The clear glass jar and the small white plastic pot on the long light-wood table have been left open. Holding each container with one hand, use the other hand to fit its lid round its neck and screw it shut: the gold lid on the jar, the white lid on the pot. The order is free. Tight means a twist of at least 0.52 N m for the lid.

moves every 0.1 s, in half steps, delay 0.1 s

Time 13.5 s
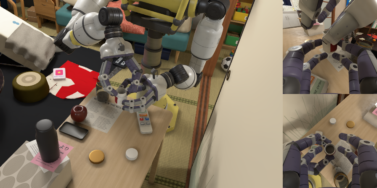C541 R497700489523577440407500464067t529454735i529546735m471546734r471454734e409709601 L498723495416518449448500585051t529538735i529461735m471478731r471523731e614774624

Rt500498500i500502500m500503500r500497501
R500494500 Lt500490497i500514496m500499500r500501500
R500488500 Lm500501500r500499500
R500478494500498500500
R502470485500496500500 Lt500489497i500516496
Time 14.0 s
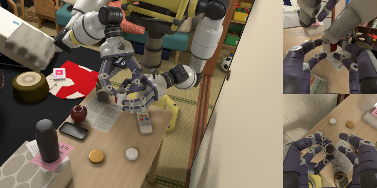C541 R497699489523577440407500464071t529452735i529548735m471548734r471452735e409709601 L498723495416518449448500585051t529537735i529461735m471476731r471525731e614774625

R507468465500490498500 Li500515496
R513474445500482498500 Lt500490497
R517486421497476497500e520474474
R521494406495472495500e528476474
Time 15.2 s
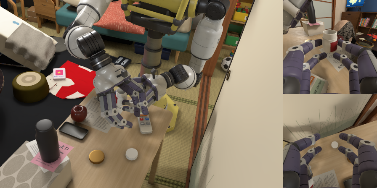C541 R510700443556571457437503423071t529452735i529548735m471549734r471452735e428687583 L498723495416518448448500585051t529538734i529462735m471476731r471525732e614774625

R510596452491492496500 Lr500496499
R508584459491494498500 Lr500498499
R505562470494496500500 Lt500489497i500515496m500499500r500501500
R503544479 Lt500490498i500514497m500498501r500503501
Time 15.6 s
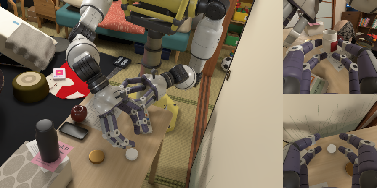C541 R512718434561568459443501418071t529452735i529548735m471549734r471452735e436687581 L498723495416518448448500585051t529538735i529462735m471478731r471522731e614774625

R501524489496502501500 Li500513497m500497501
hold
Lt500492498i500512497m500498501r500502501
Li500511497m500497501r500503501
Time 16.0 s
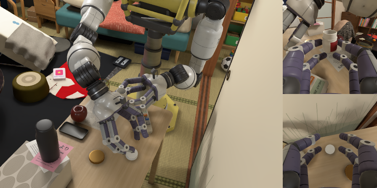C541 R512722432561567458444500417071t529452735i529548735m471549734r471452735e438688581 L498723495416518449448500585051t529537735i529461735m471476731r471525732e614774624

Li500512496m500499500r500502500
R502508500 Lt500484495i500523493m500510496r500490496
R505518497 Lt500475491i500536487m500523491r500477491
R509536494e522510498 Lt500472489i500540485m500524489r500475489
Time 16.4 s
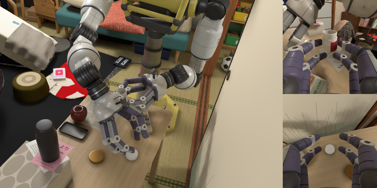C541 R512723432561567458443500418071t529452735i529548735m471549734r471452735e438688581 L498723495416518449448500585050t529537735i529462734m471480730r471521730e614774624

R512550491 Lt500470490i500543485m500518493r500482493
R511552493 Lt500471490i500543484m500512495r500488495
R505544495
R501532498
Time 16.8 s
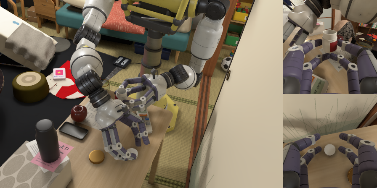C541 R514732430561567458444500417071t529452735i529548735m471549734r471452735e442690581 L498723495416518449448500585049t529536735i529462735m471490726r471511726e614774625

R501520498
R500510500
hold
hold
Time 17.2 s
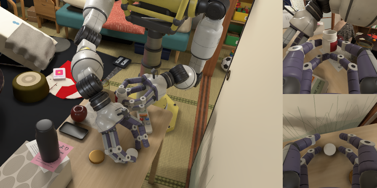C541 R515735430561567458443500418071t529452735i529548735m471549734r471452735e443691581 L498723495416518449448500585049t529536735i529462735m471490726r471511726e614774624

Rr500499500
Rt500504500i500496500m500497500r500504500
Rt500512500i500488500m500488500r500512500
Rt500512500i500488500
Rt500505500i500489500m500489500r500512500
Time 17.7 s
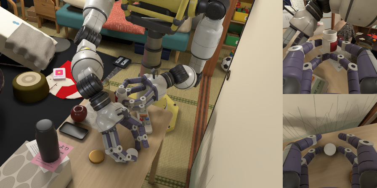C541 R515735430561567458443500418056t529460735i529541735m471542734r471457735e443692581 L498723495416518449448500585049t529536735i529462735m471490726r471511726e614774624

Rt500504500m500495500r500506500
Rt500501500i500499500m500499500r500503500
Rt500506498i500493497m500492497r500510497
Rt500511496i500486495m500484495r500518494
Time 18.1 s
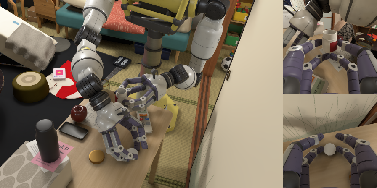C541 R515735430561567458443500418043t529465734i529534735m471537735r471461735e443691581 L498723495416518449448500585049t529536735i529462735m471490726r471511726e614774624

Rt500512496i500483494m500481494r500521493
Rt500507498i500490497m500482495r500519494
Rt500492504i500512505m500497501r500503501
R498498499t500490504r500504501
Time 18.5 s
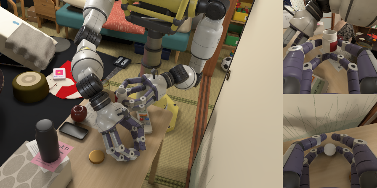C541 R515735430561567458443500418016t529477731i529518729m471536734r471463734e443692581 L498723495416518449448500585049t529536735i529462735m471490726r471511726e614774624

R498494499i500512504
R500480502m500494499r500506499
R501462504m500493499r500507499
R499440511500502500500
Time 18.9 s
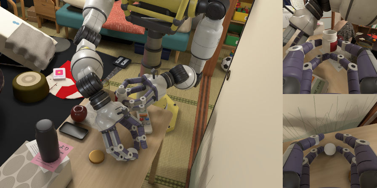C541 R515733430561567457443500418040t529467734i529533735m471537736r471463736e443691581 L498723495416518449448500585049t529536735i529462735m471490726r471511726e614774624

R497426519502502501500m500492498r500508498
R495408528502504501500m500491498e471490499
R496394532502504501500m500491497r500509497e470482497
R496392534504504501500m500490497r500510497e472474497
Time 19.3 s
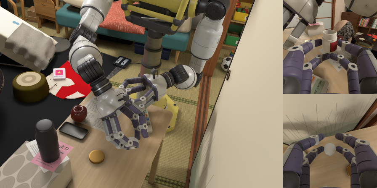C541 R514717434559568456440499420040t529467734i529533735m471537736r471463736e437690582 L498723495416517449448500585049t529536735i529462735m471490726r471511726e614774624

R493394537505502503500m500489497e474466494
R494406547505504503500m500489497r500511497
R492426558507506502500m500488496
R488454573507510504500m500487496r500512497
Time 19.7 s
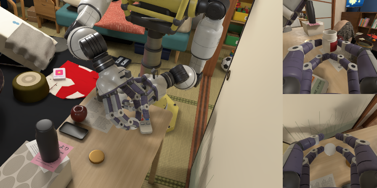C541 R512697443555570454436499423040t529467734i529533735m471537736r471464735e430686582 L498723495416517449448500585049t529536735i529462735m471490726r471511726e614774624

R486470590507512504500r500512496e453528525
R485488603508512506500m500486496r500513496e452538531
R482498608510514506500e456536530
R484500599510512506500m500485496r500514496e461526526
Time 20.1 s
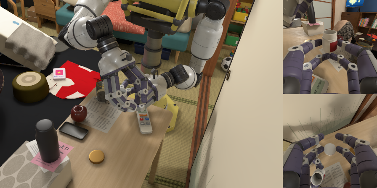C541 R509691461547573451428499430040t529467734i529533735m471537735r471464735e420692587 L498723495416517449448500585049t529536735i529462735m471490726r471511726e614774624

R488502590509510504500m500485495e470518520
R492502564509506504500m500484495r500515496e480508511
R492504541509502502500
R497502519509500502500m500483495r500516495
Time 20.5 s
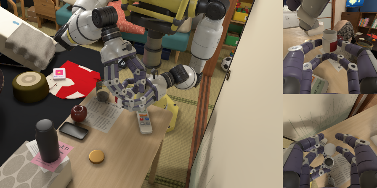C541 R506691478540576449423498437040t529467734i529533735m471536735r471464735e413698593 L498723495416517449448500585049t529536735i529462735m471490726r471511726e614774624

R498500507r500517495
hold
Rm500482495r500518495
hold
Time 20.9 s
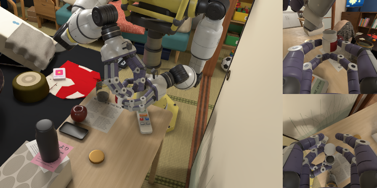C541 R506691480540578451423500437040t529467734i529533735m471536735r471464735e412697593 L498723495416518449448500585049t529536735i529462735m471490726r471511726e614774624

R494502508m500481494r500519494
R486504518498500499500
R476508527m500480494r500520494
R473510532
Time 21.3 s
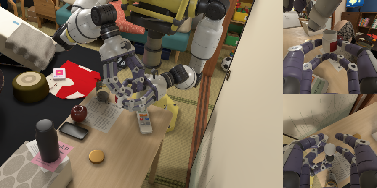C541 R504692482540577451423500437040t529467734i529533735m471536735r471464735e411698594 L498723495416517449448500585049t529536735i529462735m471490726r471511726e614774624

R475508529500500498500m500479494r500521494e477524524
R476508527e481524523
R484510519501498498500m500478493
R490512511r500522493
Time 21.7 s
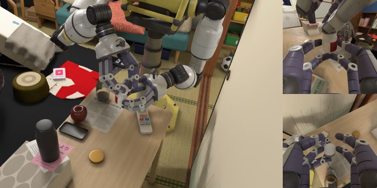C541 R499694488541576449422500437040t529467734i529533735m471536735r471464735e405703599 L498723495416518449448500585049t529536735i529462735m471490726r471511726e614774624

R495510505m500477493
R497506503r500523493 Li499542485
R497502505498500500500m500476493
R495502505496500499500r500524492
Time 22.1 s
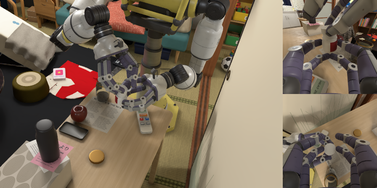C541 R498695489542576450423500436040t529467734i529533735m471536735r471464735e404705601 L498723495416518449448500585049t529536735i529462735m471490726r471511726e614774624

R494504508492500494500m500475492
R494504508489500490500r500525492
R494506508489500488500
R495504505487500489500m500474492r500526492
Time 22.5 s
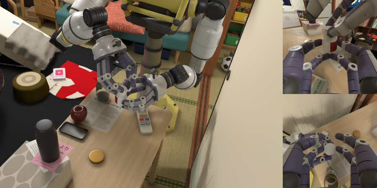C541 R497696490544571446423500437040t529467734i529533735m471536735r471464735e402709605 L498723495416518449448500585049t529536735i529462735m471490726r471511726e614774624

R497508505492500492500
R497512503495500495500m500473491r500527491
R498510500497508497500
R500508500500516498500m500472491
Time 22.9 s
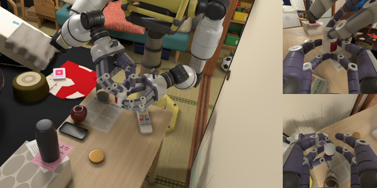C541 R497697491548565441422500437040t529467734i529533735m471536735r471464735e400716611 L498723495416518449448500585049t529536735i529462735m471490726r471511726e614774624

R502506501502526500500r500528491e522512496 Li499542484
R502504501502534501500 Li499542484
R502502501500534502500m500471491r500529491 Li499542484
R500500502500530502500m500471490r500529490 Li499542484
